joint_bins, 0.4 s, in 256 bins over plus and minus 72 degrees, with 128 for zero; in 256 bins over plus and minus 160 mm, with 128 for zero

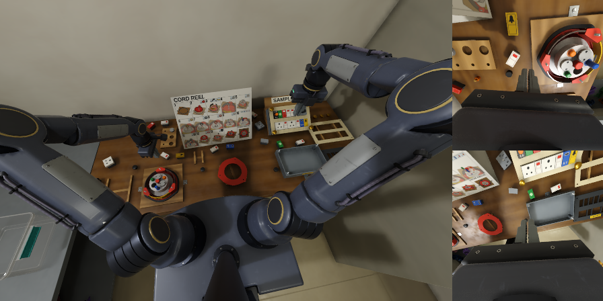R joints 16 15 2 89 -21 71 1, 440 -380 1116, 0 0 -100, -17 -98 0, 3. L joints 21 38 14 105 -44 44 -75, 451 276 915, -1 0 -100, -99 16 1, 3. Torso joints 590. Base. Camera 39 -11 1587, 49 -8 -87, -16 -99 0

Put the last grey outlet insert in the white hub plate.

128 128 128 128 128 128 128 16 123 145 126 95 137 140 138 90 128 128 128 128
